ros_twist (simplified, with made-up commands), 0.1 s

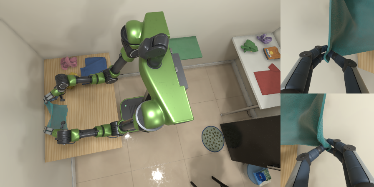R 730 -59 431, 84 38 -38, 34 16 93, 0, tips 0 -8 145, 12 6 147, -12 4 146. L 733 144 432, 84 -40 -37, -34 16 -93, 0, tips 0 7 146, 12 -5 147, -12 -5 147. Base. Camera 210 297 1524, -14 -27 -95, -98 19 9

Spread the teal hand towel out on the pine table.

right_twist: {linear: {x: 0.000, y: 0.000, z: 0.000}, angular: {x: 0.00, y: 0.00, z: 0.00}}
right_gripper: {position: 0.000}
right_thumb: {thumb_x: 0.000, thumb_y: 0.000, thumb_z: 0.000}
right_index: {index_x: 0.000, index_y: 0.000, index_z: 0.000}
right_middle: {middle_x: 0.000, middle_y: 0.000, middle_z: 0.000}
left_twist: {linear: {x: 0.000, y: 0.000, z: 0.000}, angular: {x: 0.00, y: 0.00, z: 0.00}}
left_gripper: {position: 0.000}
left_thumb: {thumb_x: 0.000, thumb_y: 0.000, thumb_z: 0.000}
left_index: {index_x: 0.000, index_y: 0.000, index_z: 0.000}
left_middle: {middle_x: 0.000, middle_y: 0.000, middle_z: 0.000}
cmd_vel: {linear: {x: 0.000, y: 0.000}, angular: {z: 0.00}}
